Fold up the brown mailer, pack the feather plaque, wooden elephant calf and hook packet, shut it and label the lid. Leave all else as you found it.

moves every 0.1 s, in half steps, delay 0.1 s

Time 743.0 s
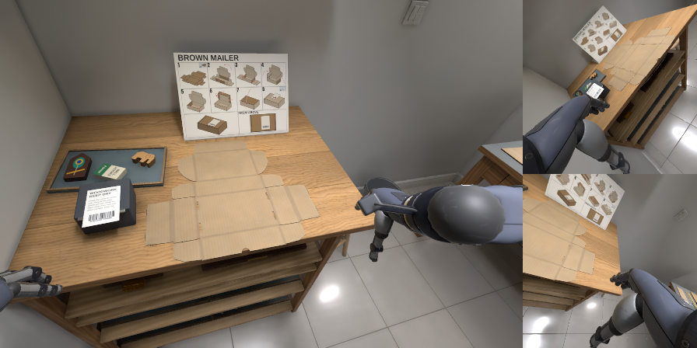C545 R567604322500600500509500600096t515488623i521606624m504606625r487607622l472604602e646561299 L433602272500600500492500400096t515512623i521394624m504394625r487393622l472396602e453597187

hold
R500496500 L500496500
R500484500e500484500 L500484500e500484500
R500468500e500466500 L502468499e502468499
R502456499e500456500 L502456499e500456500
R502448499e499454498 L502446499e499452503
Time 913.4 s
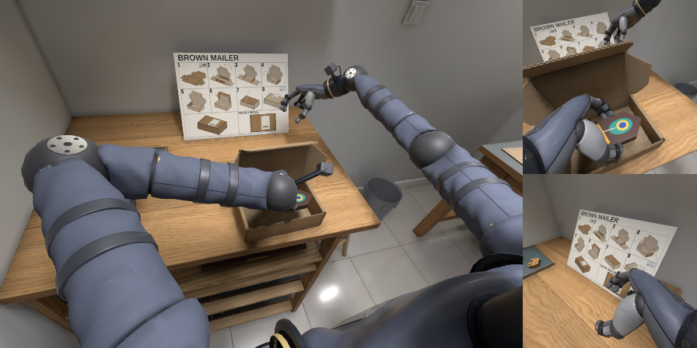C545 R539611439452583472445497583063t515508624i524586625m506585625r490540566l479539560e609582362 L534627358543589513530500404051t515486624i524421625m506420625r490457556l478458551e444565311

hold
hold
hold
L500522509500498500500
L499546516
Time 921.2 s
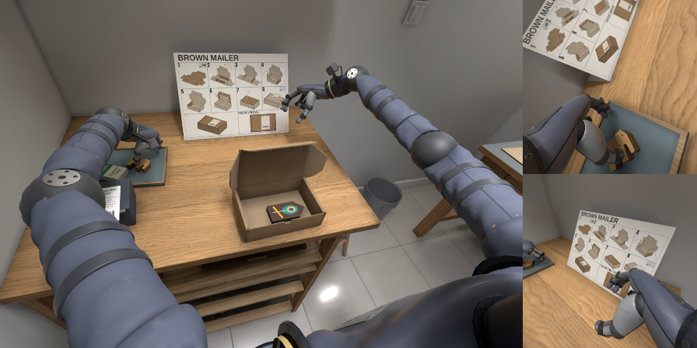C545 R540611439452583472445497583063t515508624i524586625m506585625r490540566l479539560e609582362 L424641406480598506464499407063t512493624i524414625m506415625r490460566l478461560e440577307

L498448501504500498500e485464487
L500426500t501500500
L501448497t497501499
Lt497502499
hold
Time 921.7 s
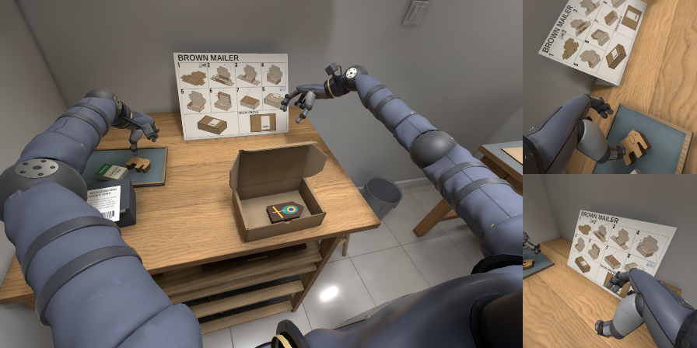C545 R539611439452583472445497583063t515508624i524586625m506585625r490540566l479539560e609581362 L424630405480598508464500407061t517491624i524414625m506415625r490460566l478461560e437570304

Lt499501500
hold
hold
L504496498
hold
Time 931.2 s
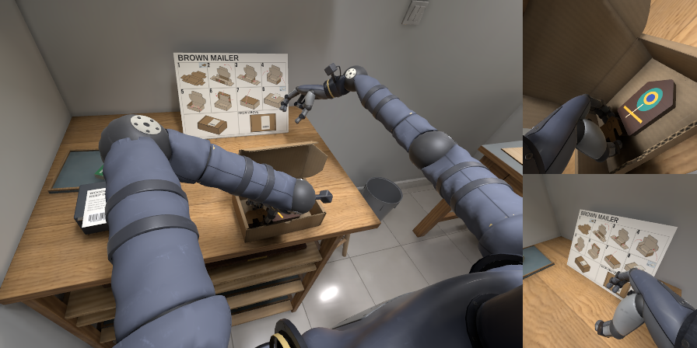C545 R539611439452583472445497583063t515508624i524586625m506585625r490540566l479539560e609582362 L516646358480598494531500405039t515482624i524426625m506429625r490458556l478458551e463562322

hold
Lt502486498i499507499m500506498
Lt501495500i500503500m500502500
Lt500501500i500499500m500499500
Lt500502500i500498500m500498500
Lt500503500i500497500m500497500
Lt500504500i500496500m500496500
Lt500511500i500489500m500486500r500501502l500501502
Lt500509500i500490500m500487500r500502506l501503503
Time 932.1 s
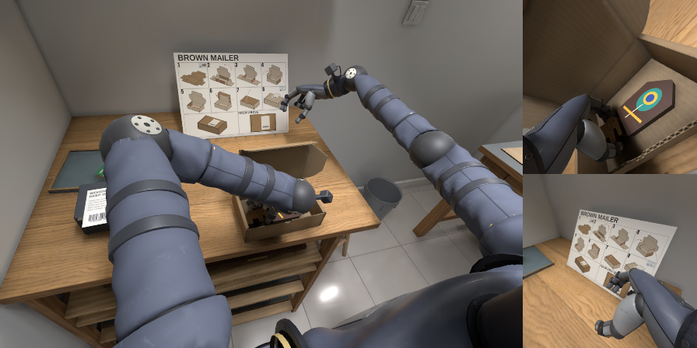C545 R539611439452583472445497583063t515508624i524586625m506585625r490540566l479539560e609582362 L517646358480598494531500405046t515486624i524423625m506426625r490458556l478458551e463562322

Lr500500505l501502505
Lr500500503l500501503
Lr500500502l500500502
Lm500499500r500500502l500500502
Lr500500502
Lr500500502l501500502
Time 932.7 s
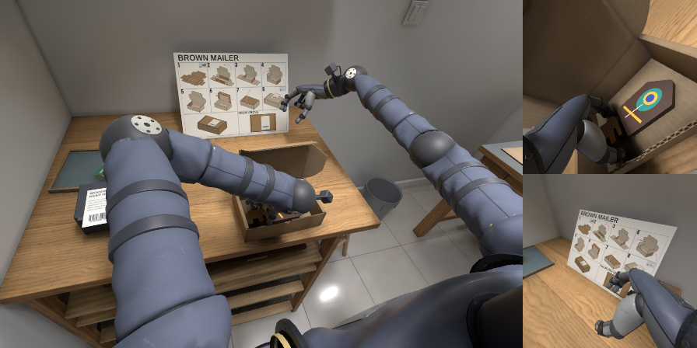C545 R539611439452583472445497583063t515508624i524586625m506585625r490540566l479539560e609582362 L517646358480598494531500405067t515495624i524413626m506412625r490459564l478461558e463562322

L499494498r500500502l501500502
L501468493
L505438487r500501501
L507422479
L506424471e488450486
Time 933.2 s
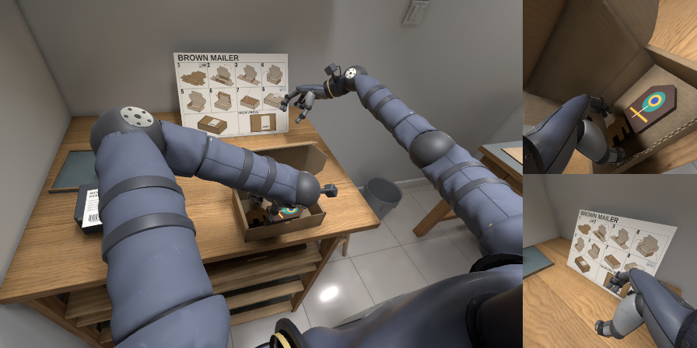C545 R539611439452583472445497583063t515508624i524586625m506585625r490540566l479539560e609582362 L517637355480598494531500405067t515495624i524413625m506412625r490460566l479461559e461559321

L494444465e488458484
L483466461
L464484462
L441492467
L414498466
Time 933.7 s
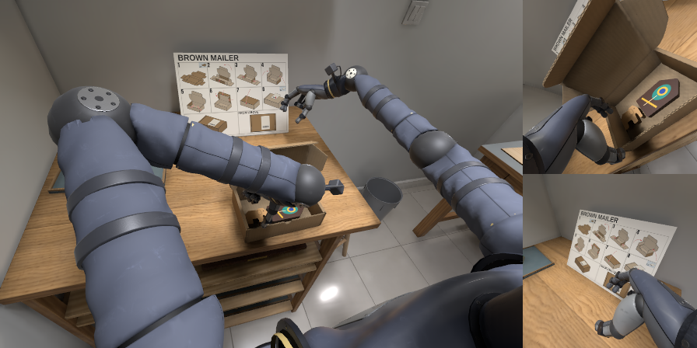C545 R539611439452583472445497583063t515508624i524586625m506585625r490540566l479539560e609581362 L512626346480598494531500405067t515494624i524413625m506412625r490460566l479461559e455550316

L395500467e406496417
L395500481499502498500e409498406
L403498497499504498500e419502404
L407496519499508498500
L407496537501510497500
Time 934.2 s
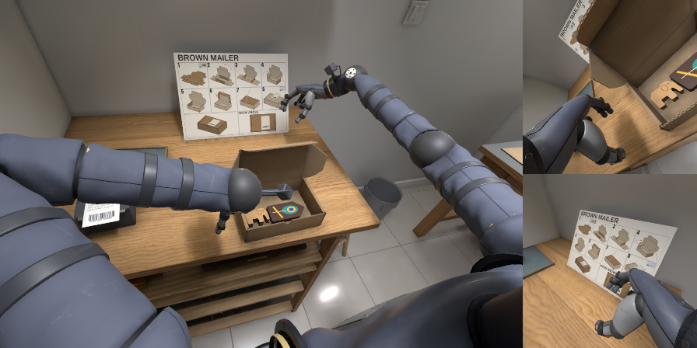C545 R539611439452583472445497583063t515508624i524586625m506585625r490540566l479539560e609581362 L485625341482598494528499404067t515495624i524413625m506412625r490460566l479461559e432549293

L399492552500512496500
L391492560500514496500
L391492565502514495500e476510443
L393492564501516493500e487504460
L392494566501518493500
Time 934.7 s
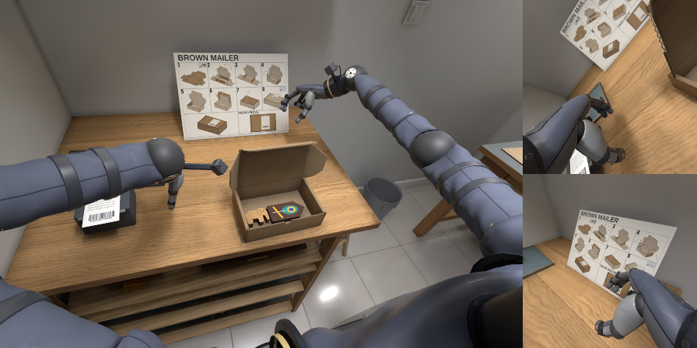C545 R539611439452583472445497583063t515508624i524586625m506585625r490540566l479539560e609581362 L456623356486599496516498401067t515495624i524413625m506412625r490460566l479461559e421554272

L391498565501520493500
L391498565503520492500
L391500565503522492500
L393500564501522493500
L399498563501520493500
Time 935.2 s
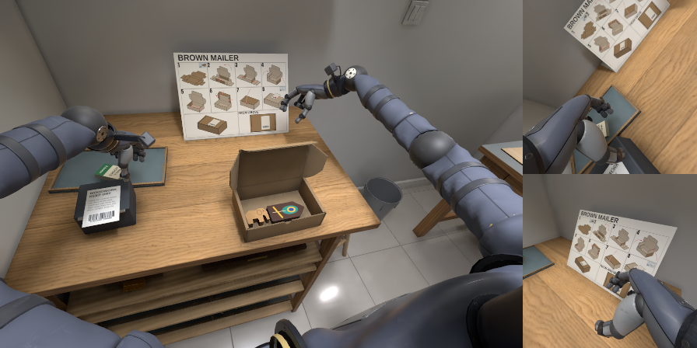C545 R539611439452583472445497583063t515508624i524586625m506585625r490540566l479539560e609582362 L423623376495600498495498400067t515495624i524413625m506412625r490460566l479461559e421559274

L417498552502518495500
L434500539503514496500
L443500533501512497500
L448500530501510497500
L469502518501506497500
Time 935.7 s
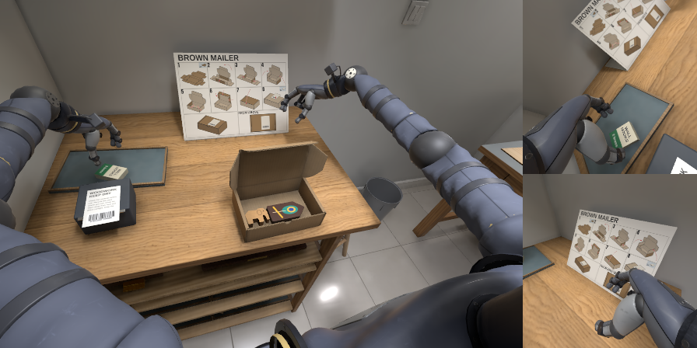C545 R539611439452583472445497584063t515508624i524586625m506585625r490540566l479539560e609582362 L405623387500600500482500402067t515495624i524413625m506412625r490460566l479461559e428568292

hold
L497498499
hold
L500502500
L498524501
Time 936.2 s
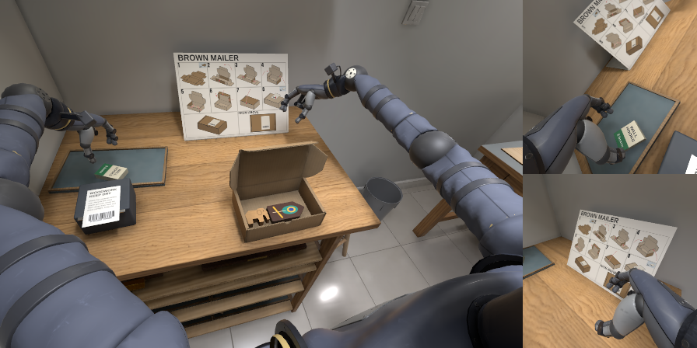C545 R539611439452583472445497583063t515508624i524586625m506585625r490540566l479539560e609582362 L403623388500600500481500402067t515495624i524413625m506412625r490460566l479461559e429569294

L497548499
L497558499
L497556499
L497550499
L500544500
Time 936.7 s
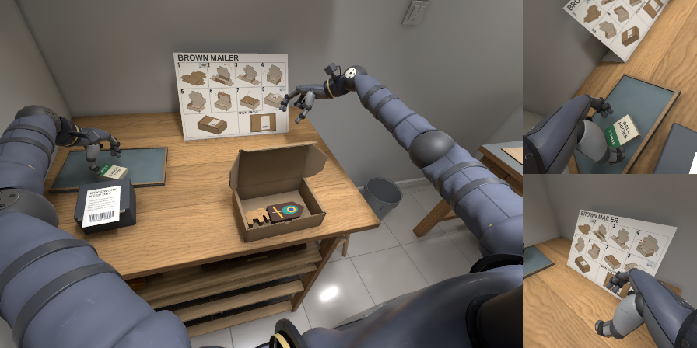C545 R539611439452583472445497583063t515508624i524586625m506585625r490540566l479539560e609582362 L402637388501600500481500402067t515495624i524413625m506412625r490460566l479461559e431577296

L500542500
L500538500
L500522500
hold
Lt500499500
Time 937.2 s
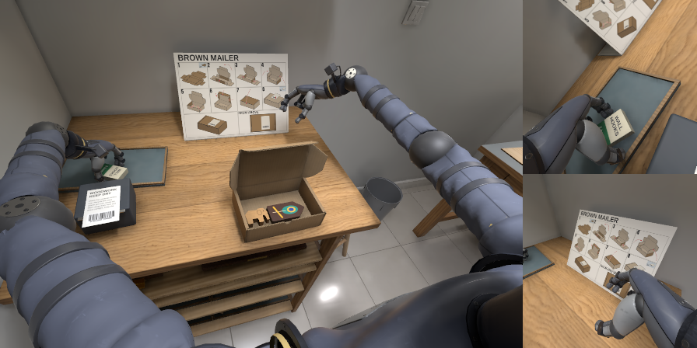C545 R539611439452583472445497583063t515508624i524586625m506585625r490540566l479539560e609582362 L402645388500600500481500402067t515495624i524413625m506412625r490460566l479461559e432581297

hold
Lt500496500i500504500m500504500
Lt500495500i500505500m500505500
L500502500m500505500
Lt500495500i500505500m500505500
L500502500t500495500i500505500m500505500
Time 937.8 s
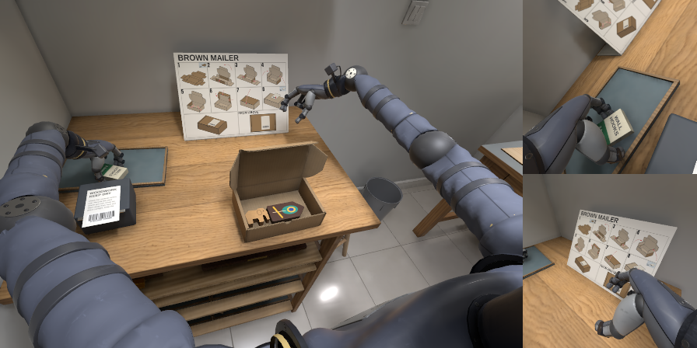C545 R539611439452583472445497583063t515508624i524586625m506585625r490540566l479539560e609582362 L403645388500600500481500402060t515493624i524418626m506417625r490460566l479461559e432581297

Li500505500m500505500
Lt501495500i500505500m500505500
Lt500495500i500505500m500505500
Lt500495500i500505500m500505500
Lt500499500i500501500m500501500
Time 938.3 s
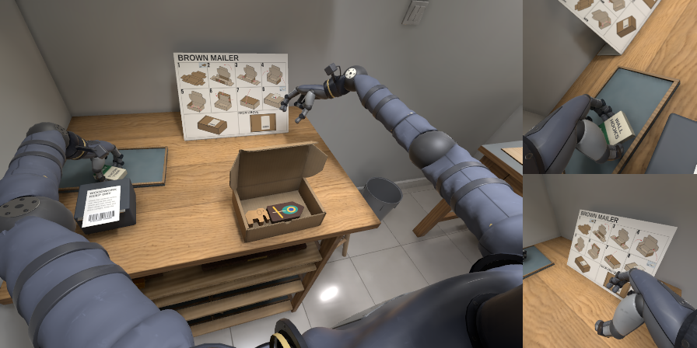C545 R539611439452583472445497583063t515508624i524586625m506585625r490540566l479539560e609582362 L403645388500600500481500402048t515487624i524425626m506425625r490460566l479461559e432581297

Lt501495499i499502499m500501499
Lt501490499i499504499m500503499r500500497l500500498
Lt501487499i499506499m500505499l501500497
Lt501489499r500500497
Lt501488499i500507499m500507499r500500497l501499497
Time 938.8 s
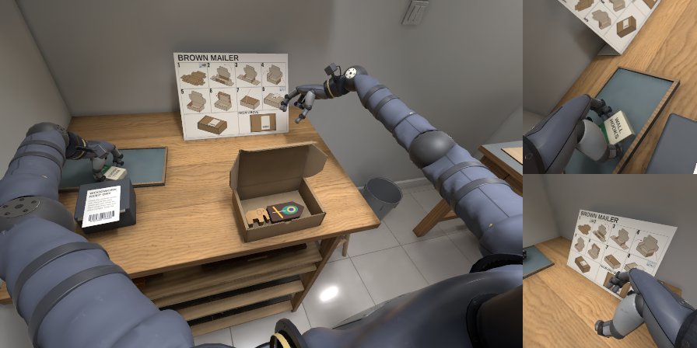C545 R539611439452583472445497583063t515508624i524586625m506585625r490540566l479539560e609582362 L403645388500600500481500402045t515486624i524425625m507425625r490460563l479461557e432581297

Lr500500497
Lt500488499r500500497l500500498
Lr500499497l500500498
hold
Lr500499498l500499498
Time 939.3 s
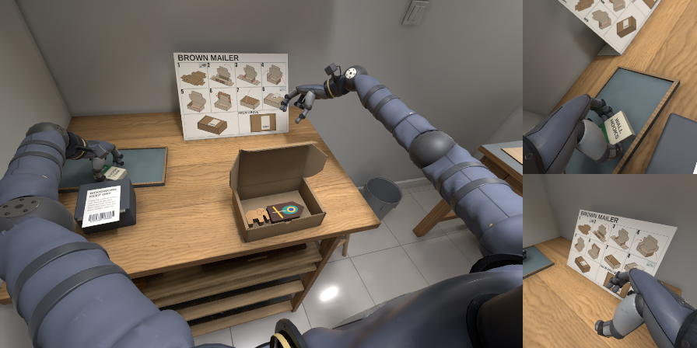C545 R539611439452583472445497583063t515508624i524586625m506585625r490540566l479539560e609582362 L403645388500600500481500402045t515486624i524426625m507426626r490460559l479460554e432581297

hold
hold
L500494500r500499499l500499499
L500468500
L500442500
L499428498m499506498r499499499
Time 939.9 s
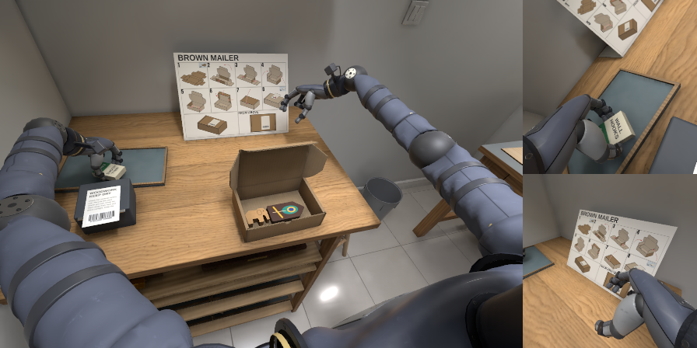C545 R539611440452583472445497583063t515508624i524586625m506585625r490540566l479539560e609582362 L402640388500600500481500402045t515486624i524426625m507426626r490458557l478459552e432580296

L503428496e488454488
L507440496e488456481
L513454491500498500500e482472473
L527470482500494500500e473476455
L542482473500490500500
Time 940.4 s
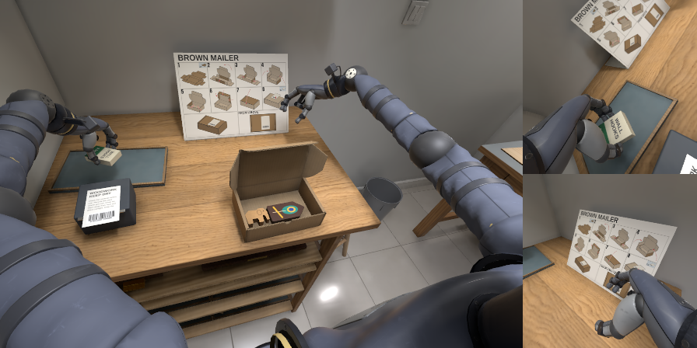C545 R539611440452583471445497583063t515508624i524586625m506585625r490540566l479539560e609582362 L406624386500600500483500401045t515486624i524426625m506426625r490458556l478458551e426568288

L563492460500488500500
L581496451500484500500
L593498445499482498500
L603500438499480498500
L609502435499480498500e489476450
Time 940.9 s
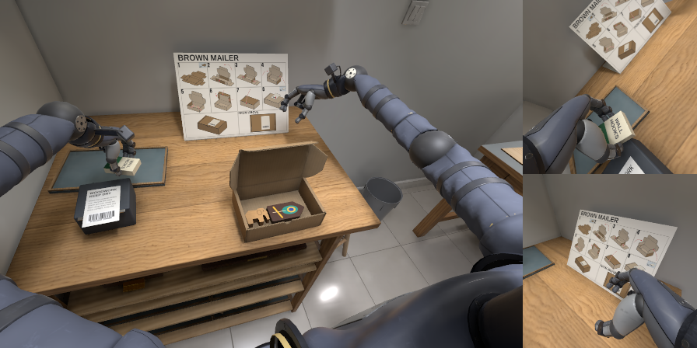C545 R539611439452583471445497583063t515508624i524586625m506585625r490540566l479539560e609581362 L428623372499600500499500400045t515486624i524426625m506426625r490458556l478458551e419561270

L610500434499480498500e493482463
L610500433499480498500e497490475
L610504433499480498500
L610506434499482498500
L609506435499484498500
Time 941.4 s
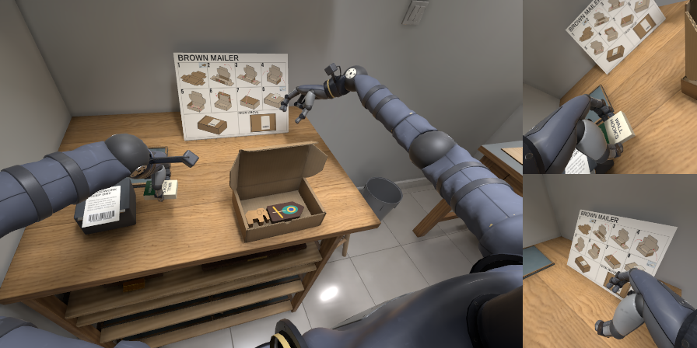C545 R539611439452583472445497583063t515508624i524586625m506585625r490540566l479539560e609582362 L458623354500600501517501402045t515486624i524426625m506426625r490458556l478458551e418559264

L607508436497486499500
L606508439497486499500e517486556
L600508450499488498500e527484573
L594506469500490500500e538486591
L593506490e551488604
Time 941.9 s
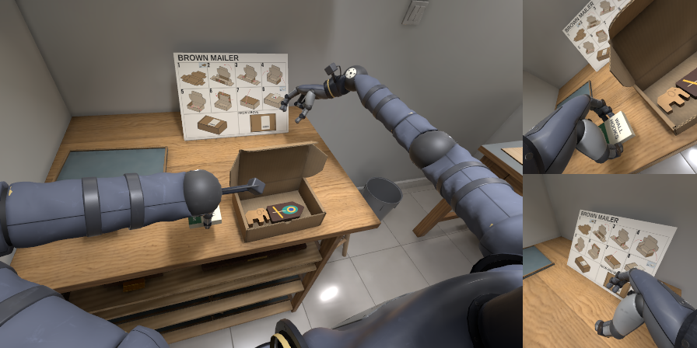C545 R539611439452583472445497583063t515508624i524586625m506585625r490540566l479539560e609582362 L484625340500600501528501404045t515486624i524426625m506426625r490458556l478458551e421557275

L598504509497498499500e569488613
L606502526e583490615
L613500534e597498611
L610500537e598500594
L595502538e592500573
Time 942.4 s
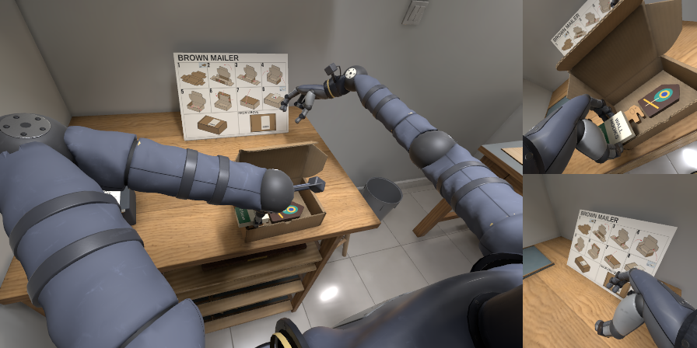C545 R539611440452583472445497583063t515508624i524586625m506585625r490540566l479539560e609581362 L513626346500600499530500405045t515486624i524426625m506426625r490458556l478458551e441554306

L579500537
L566500534
L562502534
L561502537
L547502528
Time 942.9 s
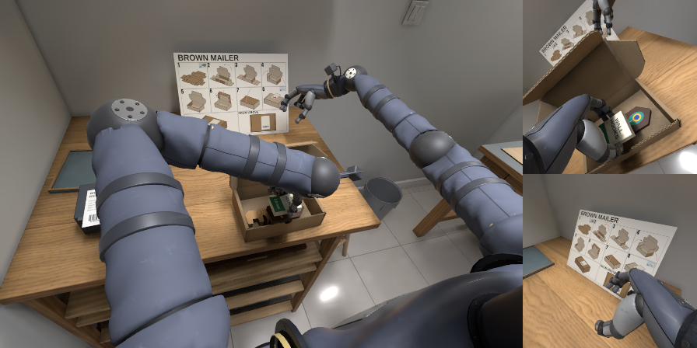C545 R539611439452583472445497583063t515508624i524586625m506585625r490540566l479539560e609582362 L535627357500600499530499405045t515486624i524426625m506426625r489458556l478458551e465556323

L521500512
hold
L497498499502500499500
hold
L498516505e503500501
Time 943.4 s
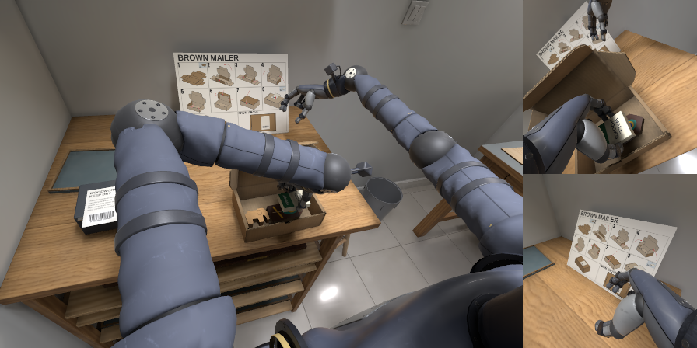C545 R539611439452583472445497583063t515508624i524586625m506585625r490540566l479539560e609582362 L537626359500600500530500405045t515486624i524426625m506426625r490458556l478458551e468557324

L496542515
L495556521
L492554520
L494544514
L498534505
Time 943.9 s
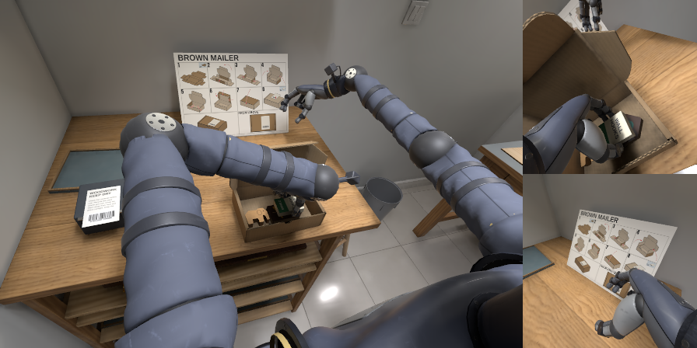C545 R539611440452583472445497583063t515508624i524586625m506585625r490540566l479539560e609582362 L536639364500600500530500405045t515486624i524426625m506426625r490458556l478458551e468564325

L500522500
hold
hold
hold
L502500499500498500500
Lt501490499i499505500m500504499
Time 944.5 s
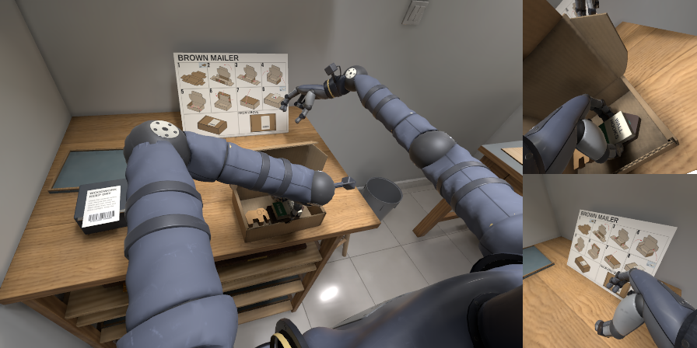C545 R539611439452583472445497583063t515508624i524586625m506585625r490540566l479539560e609582362 L536642364500600500531500405045t515486624i524426625m506426625r489458556l478458551e469566325

Lt500497500i500502500m500501500
Lt500501500i500499500m500499500
Lt500502500i500498500m500498500
Lt500503500i500497500m500497500
Lt500504500i500496500m500496500
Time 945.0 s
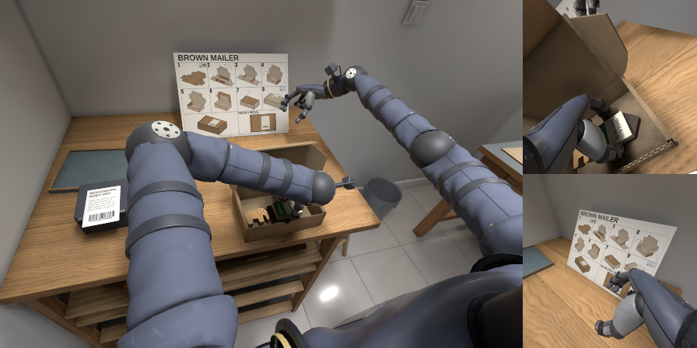C545 R539611439452583472445497583063t515508624i524586625m506585625r490540566l479539560e609582362 L536642364500600500531500405049t515488624i524424626m506424625r489458556l478458551e469566325

Lt500506500i500491500m500491500r500501502l500501502
Lt500503500r500502506l501503503
Lt500501500r500500505l501502505
Lt500499500r500500503l501501503
Lr500500502
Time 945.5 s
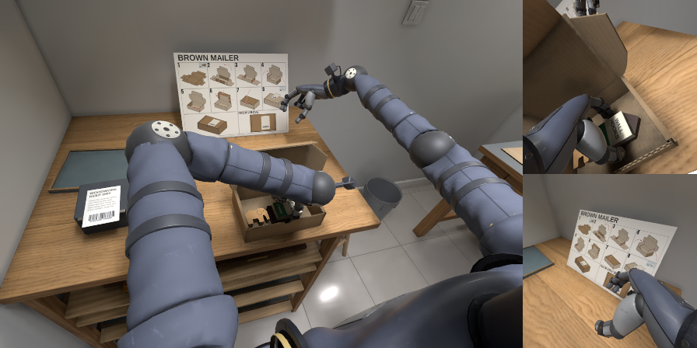C545 R539611439452583472445497583063t515508624i524586625m506585625r490540566l479539560e609582362 L536642364500600500531500405063t515493625i524415626m506415625r490459561l479461556e469566325

Lr500500502l500500502
Lr500500502
Lr500500502
L499492498r500500502l501500502
L503462487e501470497
L506432477r500501501
L503434474r500501501
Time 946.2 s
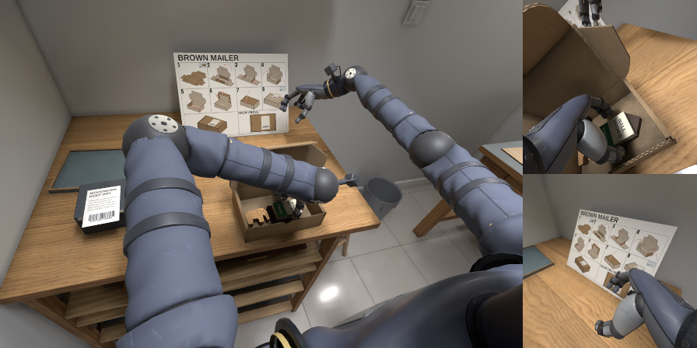C545 R539611440452583471445497583063t515508624i524586625m506585625r490540566l479539560e609582362 L537634361500600500531500405062t515492625i524415626m506415625r490459565l479461559e468561325

L492452475
L471470472
L450482467
L422486456499502498500e424480455
L399490445500502496500e392484431
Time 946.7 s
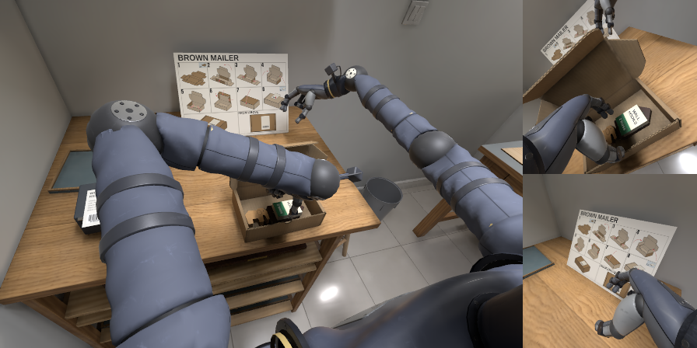C545 R539611440452583471445497583063t515508624i524586625m506585625r490540566l479539560e609582362 L526626352501600500530500405062t515492625i524415626m506415625r490460566l479461559e456555318

L385494447503504487500e365504397
L382496456504508480500e353518361
L391496469504510476500e373524342
L406492482505510473500e399528336
L420488497506512471500e431528347
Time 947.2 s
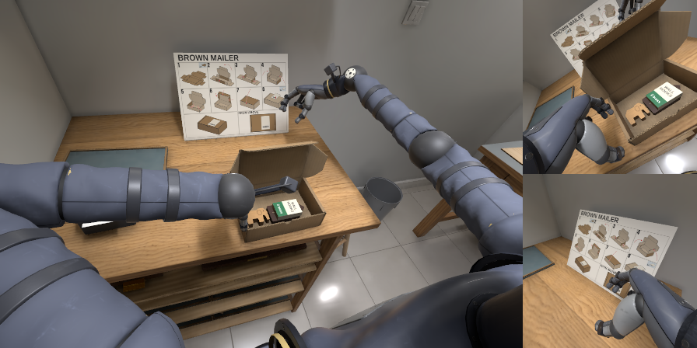C545 R539611439452583472445497583063t515508624i524586625m506585625r490540566l479539560e609582362 L500625342517598503524498403062t515492625i524415626m506415625r490460566l479461559e427558289

L429482515505512469500
L438476537506514466500
L447474555507514465500
L458476574507510474500
L472480587505506484500
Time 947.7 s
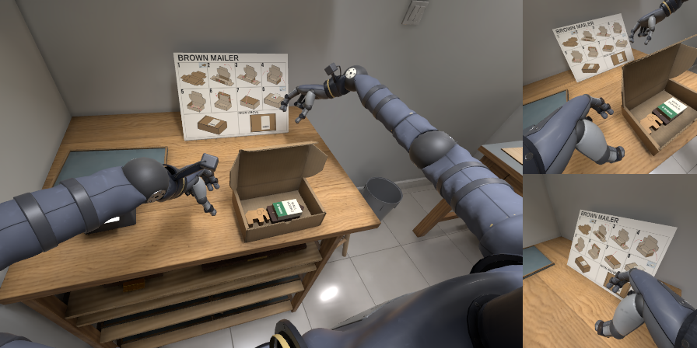C545 R539611439452583472445497583063t515508624i524586625m506585625r490540566l479539560e609582362 L482618353548588505511499401062t515492625i524415626m506415625r490460566l479461559e417563260

L484486604505506491500e518484573
L489488617503504496500e526486590
L489486623503502496500e533504598
L489486622503504496500e537514593
L488488620
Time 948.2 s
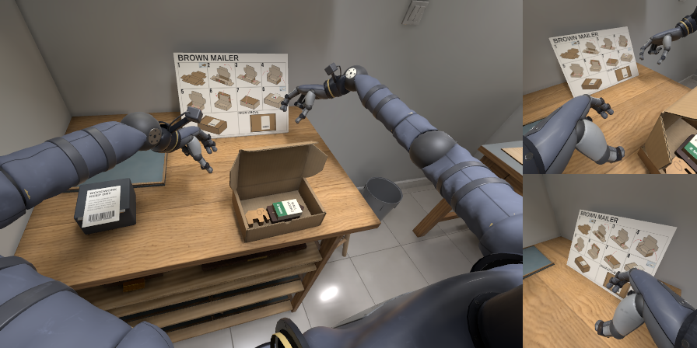C545 R539611440452583472445497584063t515508624i524586625m506585625r490540566l479539560e609581362 L478614385553584505506502400062t515492625i524415626m506414625r490460566l479461559e424563284

L489488619501502497500
L492488615503504496500
L491490609
L495494572502502499500
L500498527
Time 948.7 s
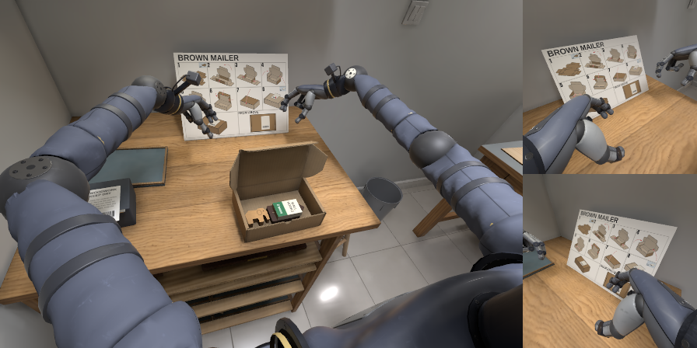C545 R539611440452583472445497584063t515508624i524586625m506585625r490540566l479539560e609581362 L475610413556583504503503400062t515492625i524415626m506414625r490460566l479461559e441570308

hold
hold
hold
hold
hold
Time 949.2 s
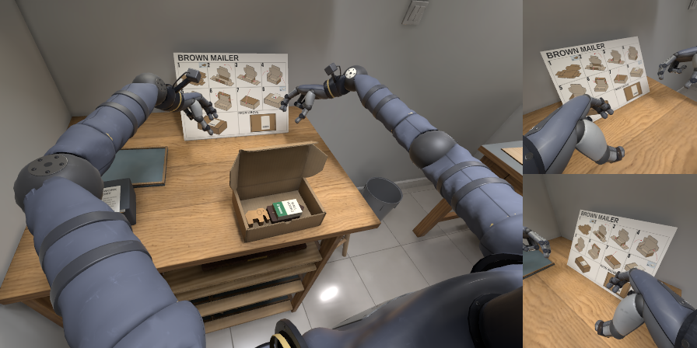C545 R539611439452583472445497583063t515508624i524586625m506585625r490540566l479539560e609581362 L475610414556583504503503400062t515492625i524415626m506414625r490460566l479461559e441571308

L502500499
L502500499
hold
hold
hold
B495500500
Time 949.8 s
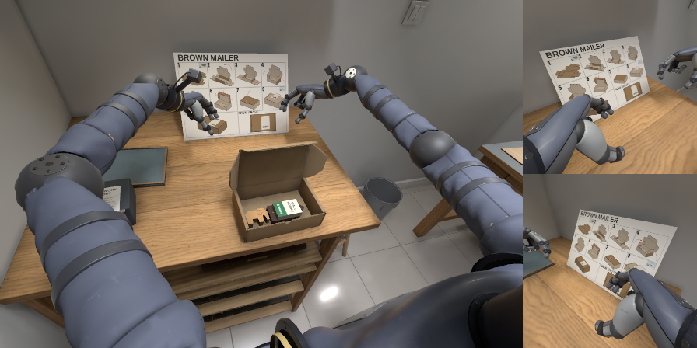C545 R539611439452583472445497583063t515508624i524586625m506585625r490540566l479539560e609581362 L475611414556583504503503400062t515492625i524415626m506414625r490460566l479461559e441571308

B482500500
B466500500
B454500500
B448500500
B446500500
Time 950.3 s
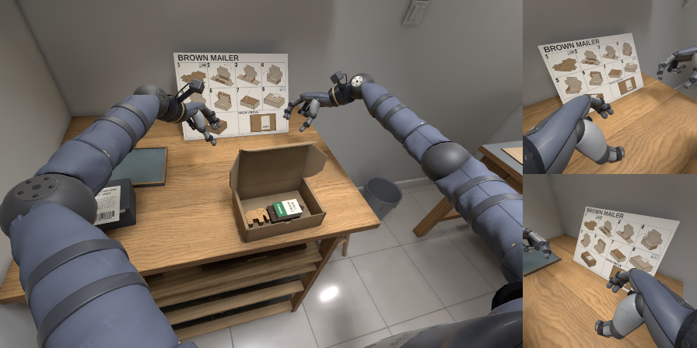C545 R544612423452583471445498583063t515508624i524586625m506585625r490540566l479539560e617582343 L480612397556583504503502400062t515492625i524415626m506414625r490460566l479461559e445570288

B449500500
B457500500
B470500500
B487500500
hold
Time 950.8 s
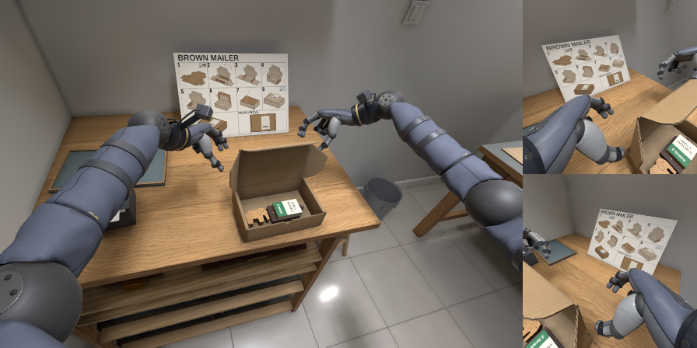C545 R550611402452583472445497584063t515508624i524586625m506585625r490540566l479539560e620582325 L486611376555583505503503400062t515492625i524415626m506414625r490460566l479461559e452571271

hold
hold
hold
hold
hold
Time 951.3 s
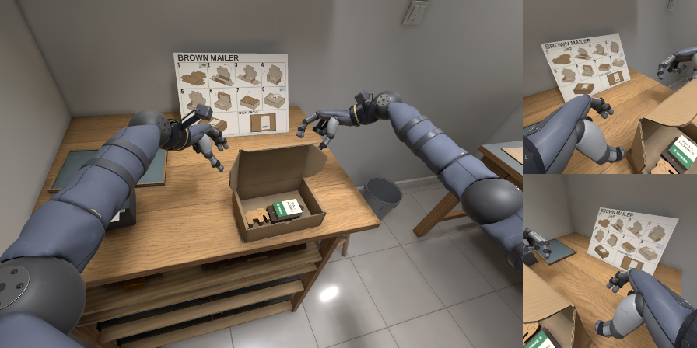C545 R550611402452583472445497583063t515508624i524586625m506585625r490540566l479539560e620581325 L486610377556583504503503400062t515492625i524415626m506414625r490460566l479461559e452571271

hold
hold
hold
R489498487 L512500492t500495500i500504500m500505500
R478498478497498499500 L525500488497500499500
